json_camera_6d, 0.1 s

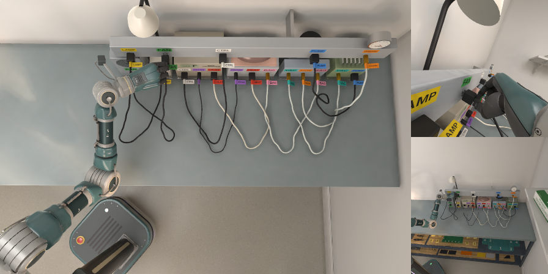R -144 -242 1086, 49 -36 80, 79 -22 -58, 0, tips 17 41 121, 17 53 121, 6 43 71, -10 40 63, -21 39 57. Base. Camera 2125, 0 -13 -99
{"arm": {"position": [-0.144, -0.242, 1.086], "rotation": [-0.382, -0.907, -0.175, 0.787, -0.220, -0.577], "gripper": 0.000, "thumb": [0.017, 0.041, 0.121], "index": [0.017, 0.053, 0.121], "middle": [0.006, 0.043, 0.071], "ring": [-0.010, 0.040, 0.063], "little": [-0.021, 0.039, 0.057]}, "base": [0.000, 0.000, 0.000]}

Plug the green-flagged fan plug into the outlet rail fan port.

{"arm": {"position": [-0.145, -0.242, 1.086], "rotation": [-0.382, -0.907, -0.175, 0.787, -0.220, -0.577], "gripper": 0.000, "thumb": [0.017, 0.048, 0.119], "index": [0.018, 0.047, 0.120], "middle": [0.006, 0.043, 0.069], "ring": [-0.010, 0.040, 0.061], "little": [-0.020, 0.040, 0.055]}, "base": [0.000, 0.000, 0.000]}
